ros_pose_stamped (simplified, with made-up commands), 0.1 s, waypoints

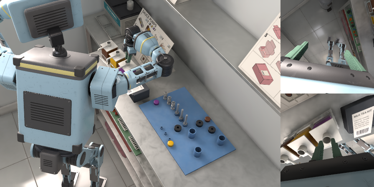R 483 -242 177, -8 14 -99, -84 -54 0, 24. L 358 243 407, 0 0 -100, 0 -100 0, 110. Base. Camera -948 -633 1578, 64 14 -76, 22 -97 1
right_pose: {position: {x: 0.4827, y: -0.2415, z: 0.1767}, orientation: {x: -0.874, y: 0.480, z: 0.068, w: 0.040}}
right_gripper: {position: 0.0235}
left_pose: {position: {x: 0.3578, y: 0.2433, z: 0.4073}, orientation: {x: -1.000, y: 0.000, z: 0.000, w: 0.000}}
left_gripper: {position: 0.1100}
base: {forward: 0.0000, left: 0.0000, turn_left: 0.000}

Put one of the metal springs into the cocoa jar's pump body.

right_pose: {position: {x: 0.4702, y: -0.2738, z: 0.2093}, orientation: {x: -0.851, y: 0.520, z: 0.064, w: 0.034}}
left_pose: {position: {x: 0.3581, y: 0.2440, z: 0.4083}, orientation: {x: -1.000, y: 0.000, z: 0.000, w: 0.000}}
base: {forward: 0.0000, left: -0.0001, turn_left: 0.000}
